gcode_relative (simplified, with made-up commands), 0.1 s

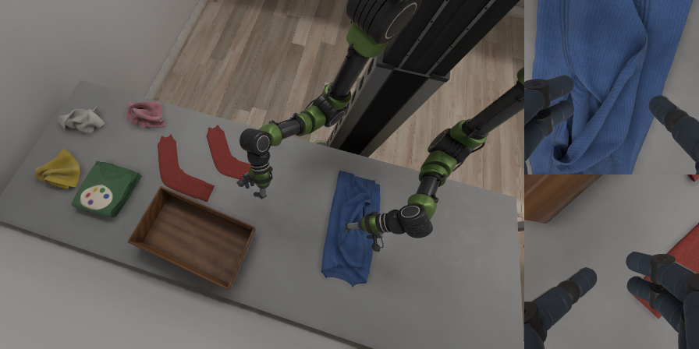R 450 -432 951, 19 -18 -97, -64 -77 2, 24, tips 0 -21 146, 12 20 146, -12 20 147. L 484 -7 903, 9 -2 -100, 13 -99 3, 62, tips 0 40 145, 12 -39 147, -12 -39 147. Base. Camera 693 -331 1835, -33 -9 -94, -28 96 1

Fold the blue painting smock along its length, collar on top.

T1 G91 G1 X8.6 Y19.4 Z-1.6 A0.5 B0.2 C3.0 S24.5
T2 G91 G1 X7.3 Y6.2 Z1.3 A0.5 B0.2 C-1.5 S53.5
T2 M100 (thumb) 0.0 -8.2 0.0
T2 M100 (index) 0.0 8.3 0.0
T2 M100 (middle) 0.0 8.3 0.0
